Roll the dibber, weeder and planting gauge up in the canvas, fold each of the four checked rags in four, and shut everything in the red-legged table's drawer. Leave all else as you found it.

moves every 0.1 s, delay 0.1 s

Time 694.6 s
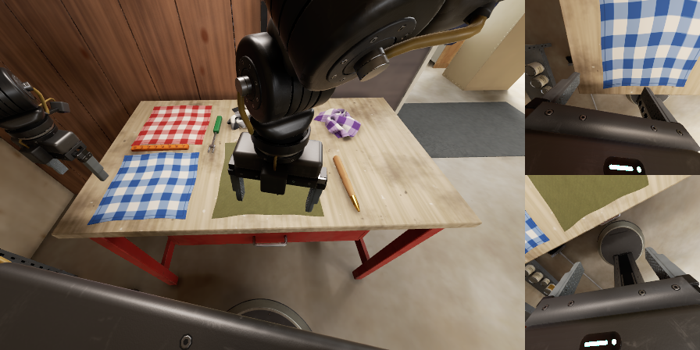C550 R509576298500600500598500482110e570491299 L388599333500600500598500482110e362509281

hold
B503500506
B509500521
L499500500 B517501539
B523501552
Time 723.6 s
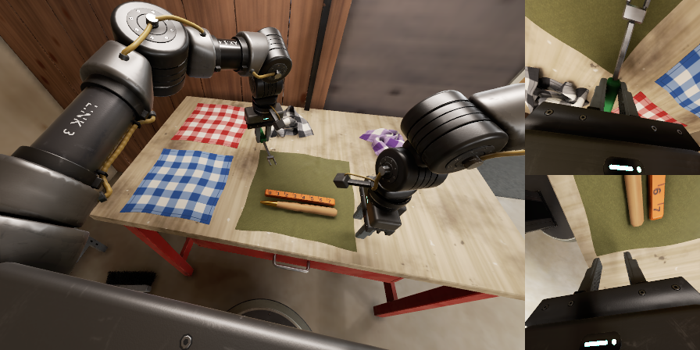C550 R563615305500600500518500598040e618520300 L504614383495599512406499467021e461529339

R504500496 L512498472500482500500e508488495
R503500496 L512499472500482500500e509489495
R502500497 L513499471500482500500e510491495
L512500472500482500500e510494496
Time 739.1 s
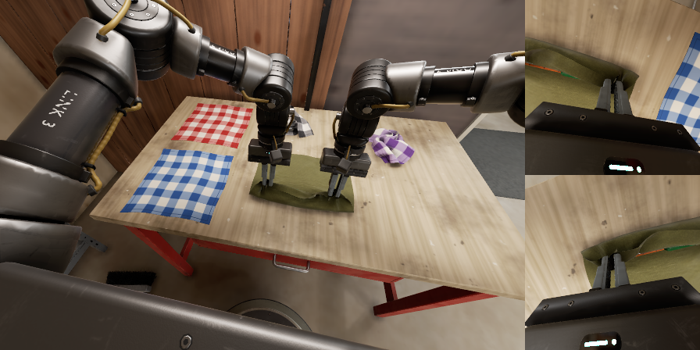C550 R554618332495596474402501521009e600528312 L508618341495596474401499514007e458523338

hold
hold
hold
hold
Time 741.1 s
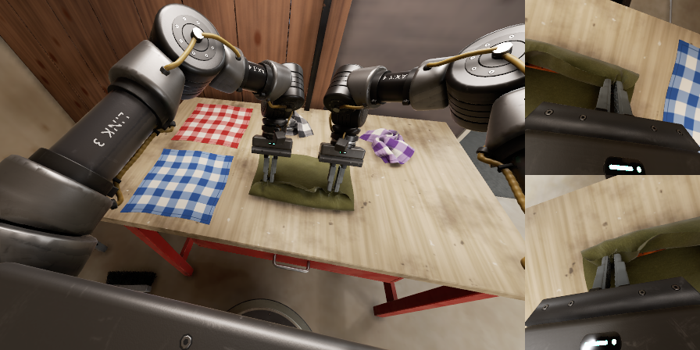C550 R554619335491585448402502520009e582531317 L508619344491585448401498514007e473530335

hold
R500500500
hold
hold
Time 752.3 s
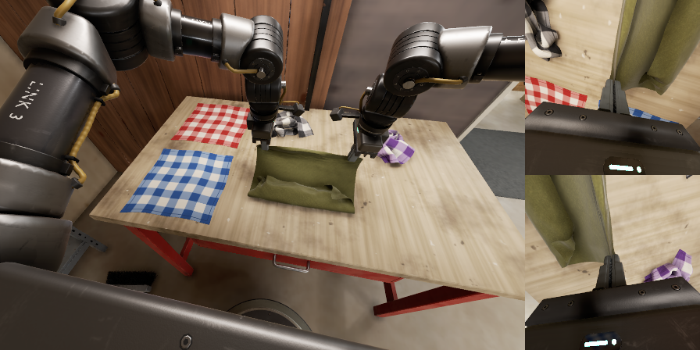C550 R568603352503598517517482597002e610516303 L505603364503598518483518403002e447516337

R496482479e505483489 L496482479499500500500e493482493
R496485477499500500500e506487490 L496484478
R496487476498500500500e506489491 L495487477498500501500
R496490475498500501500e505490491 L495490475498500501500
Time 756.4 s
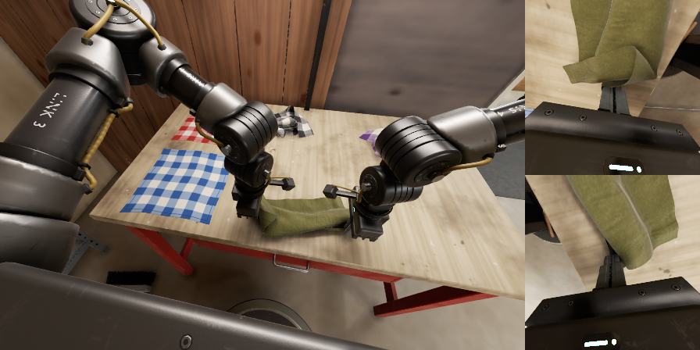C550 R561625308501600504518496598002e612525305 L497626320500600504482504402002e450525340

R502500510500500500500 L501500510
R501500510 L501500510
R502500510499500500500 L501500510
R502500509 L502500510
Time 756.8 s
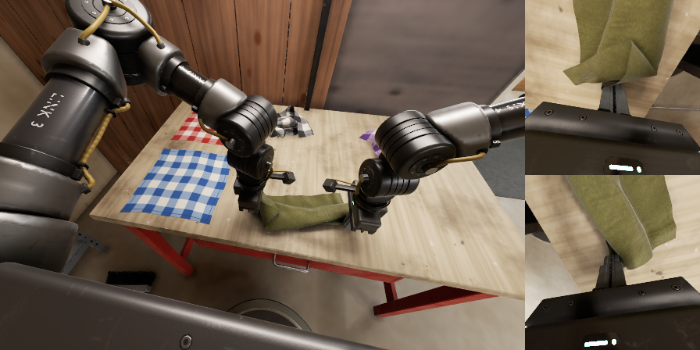C550 R561625312501600503518497598002e613526305 L498626324500600503483503402002e448525340

R502500510 L502500509
R502500510 L502500510499500500500
R502500510499500500500 L501500510
R502500510 L501500510
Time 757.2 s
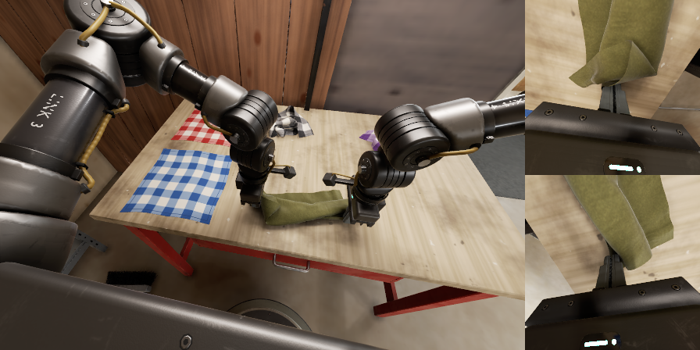C550 R562626316501600503518497598002e614526305 L499626329500600502483502402002e447526340

R502500510 L501501509
R502500509 L502500510
R502500509 L502500510499500500500
R502500510499500500500 L502500510
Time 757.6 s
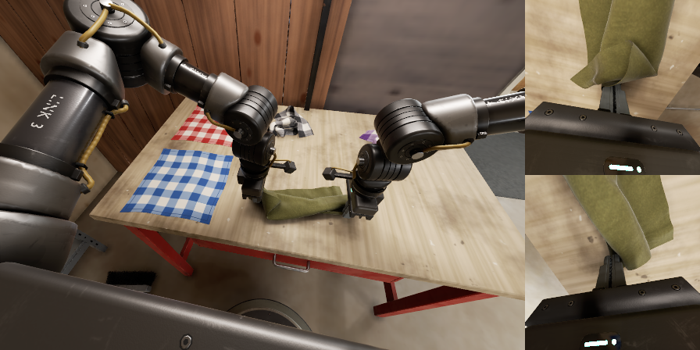C550 R563626320501600502518498598002e614527305 L500626333500600502482502402002e447527340

R502501510 L501501510
R502501510 L501500510
R502500510 L501500510
R502499510e499496500 L502500510499500501500
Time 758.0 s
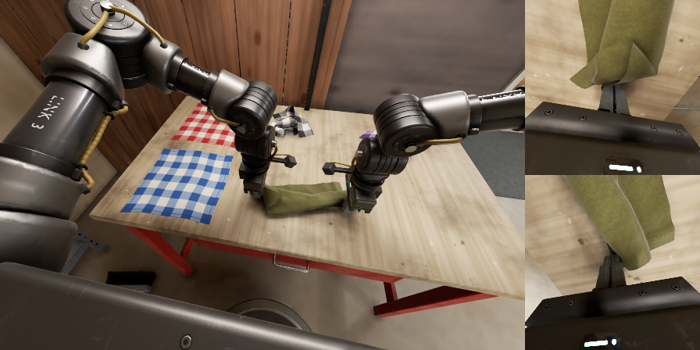C550 R563626324500600501517499598002e614527305 L500626337500600501482501402002e446527340

R502500510499500500500 L502501509
R502500508 L501500508
R501500507 L501500508
R501500505 L500500506
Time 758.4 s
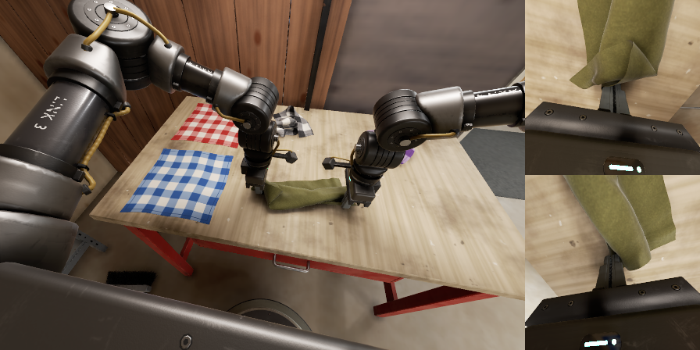C550 R564626328500600500517500598002e613527306 L501626340500600500482500402002e447528341

R501500503 L500500503
L500500501
hold
R500500500
hold
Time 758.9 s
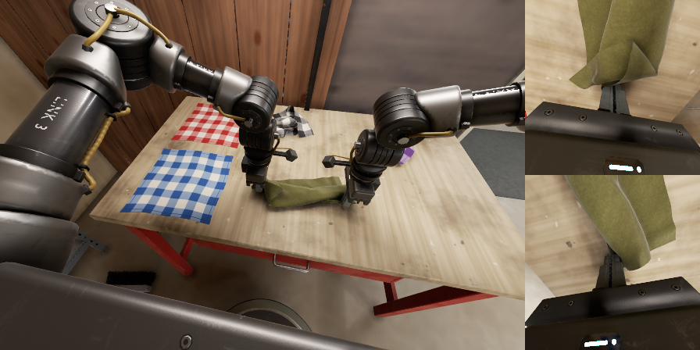C550 R564626329500600500517500598002e613527306 L501626341500600500482500402002e447528341

hold
R500499502 L500500502
R501499504 L501500504
R502500507 L501500507e502497499
R502500510 L501499510
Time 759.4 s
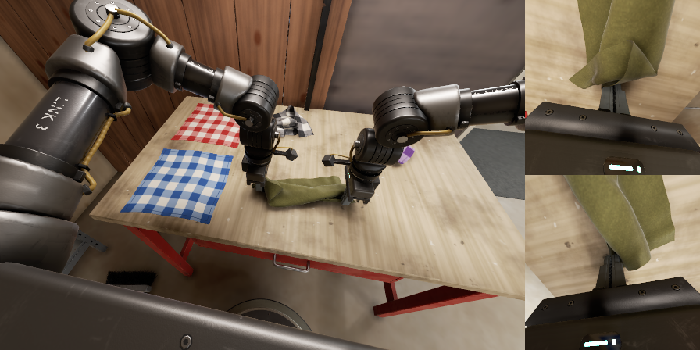C550 R565626330500600500517500598002e612527306 L501626343500600500482500402002e448527341

R502499513 L502499513
R503499515 L502499515
R503500516 L502500516
R503500516 L503500516
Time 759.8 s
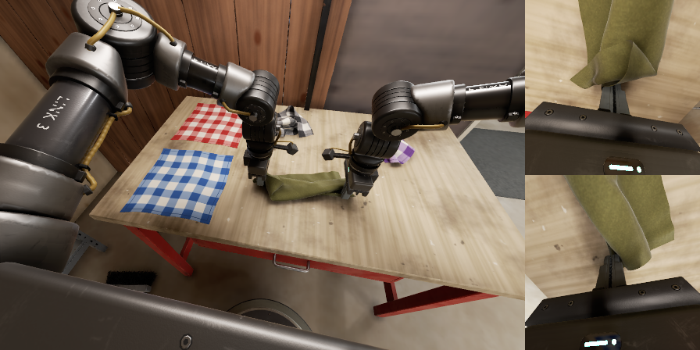C550 R566626336500600500517500598002e611528307 L502626349500600500482500402002e449527340

R503499516 L503500516
R504499515 L503499516
R503499515 L503499516
R503499516 L503499516
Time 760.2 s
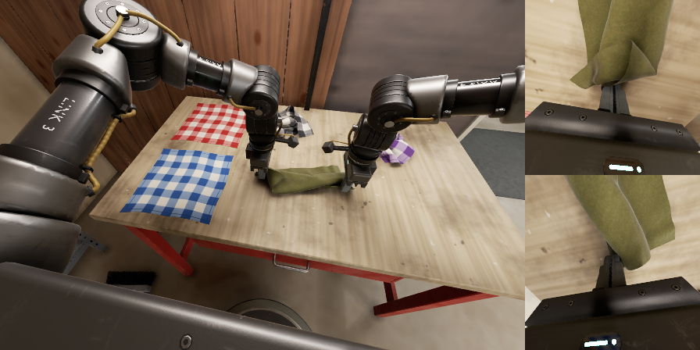C550 R567625343500600500517500598002e609528308 L504626355500600500482500402002e451528340

R503499516 L502499516
R503499515 L502499516
R502498513e492497503 L502498513
R502497511 L502496511
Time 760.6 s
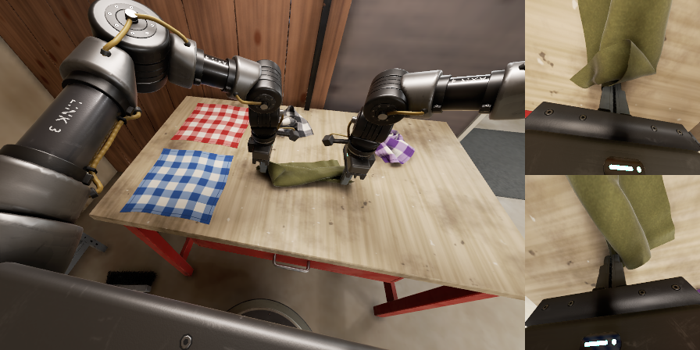C550 R568625349500600500517500598002e606528309 L505625361500600500482500402002e453529340

R502495509 L501494509
R502494506 L501494506
R501492504 L500493504
R501492503 L500492503
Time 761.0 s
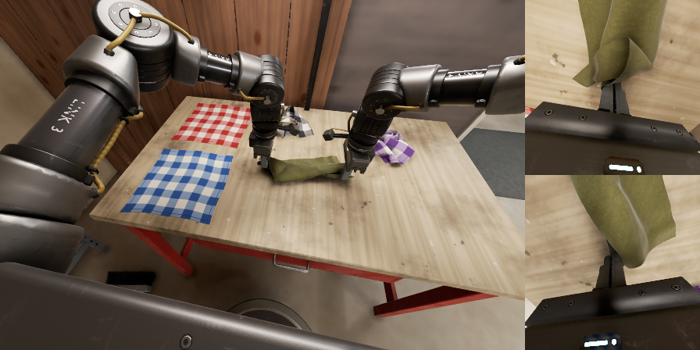C550 R568623352500600500517500598002e605527309 L505623364500600500482500402002e454528340

R501492503 L500492503
R501492502 L500492502
R500492502 L500492502
R500492502 L500492503
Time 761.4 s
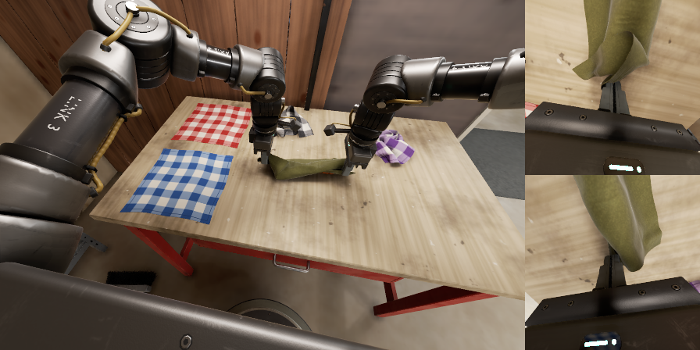C550 R569620353500600500517500598002e604525309 L505620365500600500482500402002e454526339

R501492503 L501492503
R501492503 L500492503
R501492503 L500492502e502491497
R501492502 L500492503
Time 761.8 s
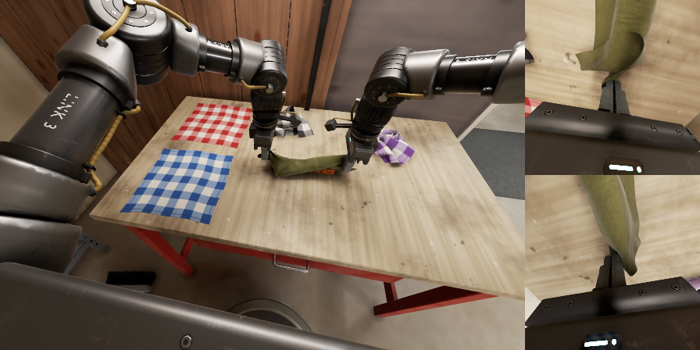C550 R569616354500600500517500598002e604523309 L506617367500600500482500402002e455524339

R501492502 L500492503
R501493502 L500493503
R501494503 L500494502
R501494502 L500494502
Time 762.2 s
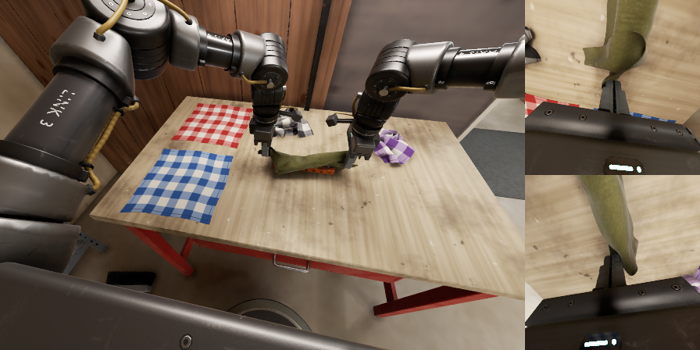C550 R569614355500600500517500598002e603522309 L506614368500600500482500402002e456522338

R500495501 L500495501
R500497501 L500497501
hold
R501499500
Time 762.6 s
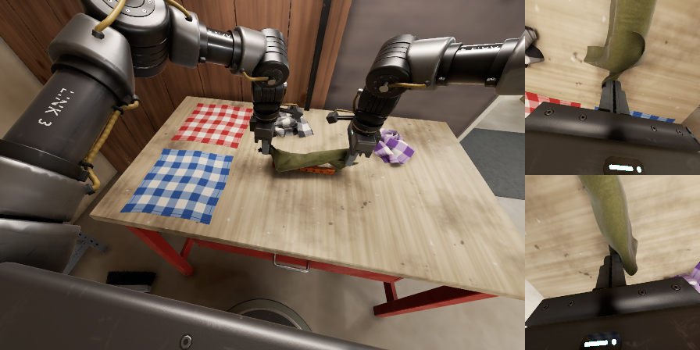C550 R569612356500600500517500598002e603521309 L506613368500600500482500402002e456521338

hold
hold
hold
hold
R500500500
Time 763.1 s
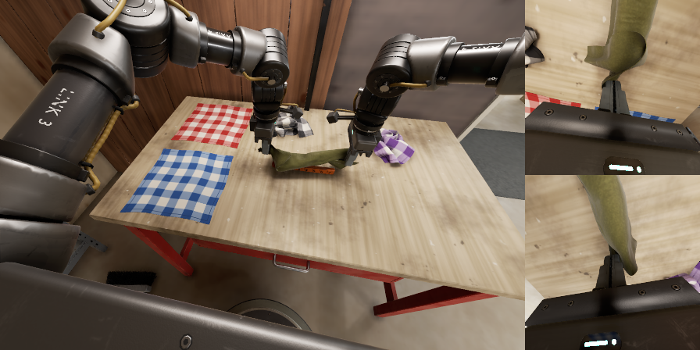C550 R569612356500600500517500598002e603521308 L506613368500600500482500402002e456521338

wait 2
R500499500 L499498499
R500498500
R500496500 L500496500
R500495500 L501495501
R499493500 L501493501
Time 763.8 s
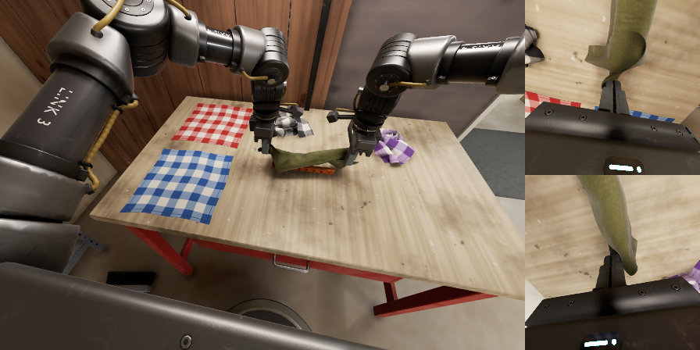C550 R569611356500600500517500598002e602520308 L506612368500600500482500402002e456520337

R499493500 L501493500
R499492500 L501492500
R499492500 L501492500
R499492501 L501492500
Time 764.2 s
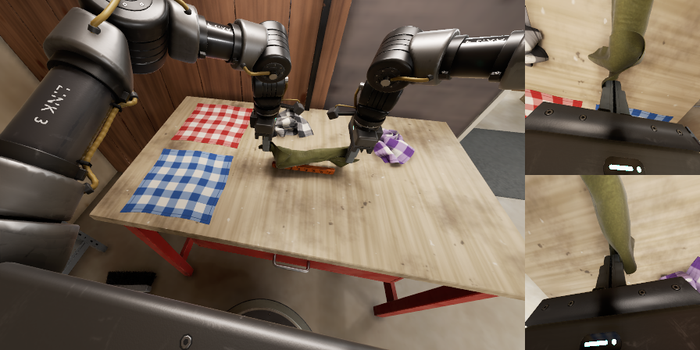C550 R569609356500600500517500598002e602519308 L507609369500600500483500402002e457519337

R499492501 L501492500
R499492501 L501492500
R499492501 L501492500
R499492500 L501492500
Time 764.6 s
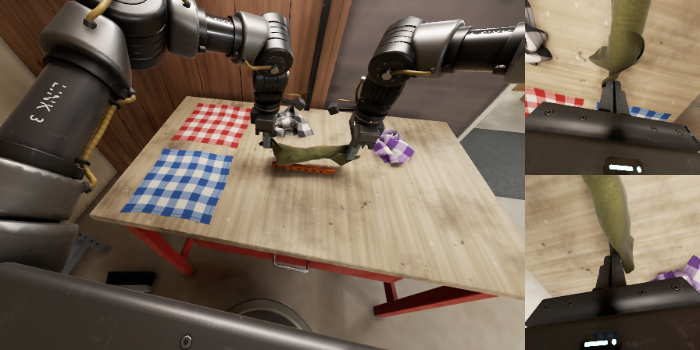C550 R568605357500600500517500598002e601517307 L507606369500600500482500402002e457517336

R499492500 L501492500
R499493500 L501492500
R499493501 L502492500
R499492501 L502493500
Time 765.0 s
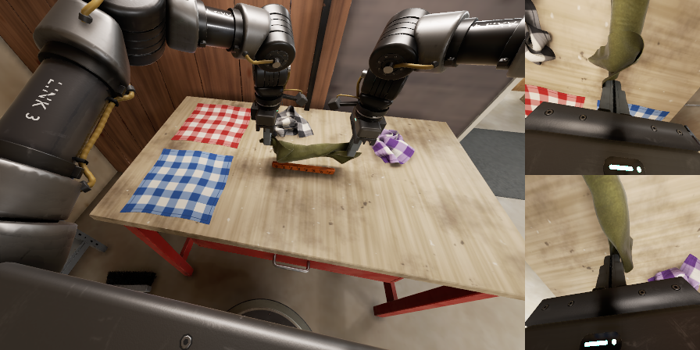C550 R568602357500600500517500598002e600515307 L507602369500600500483500402002e458515335

R499492501 L501493500
R499493500 L501493500
R499494500 L501494500
R499496500 L500496500
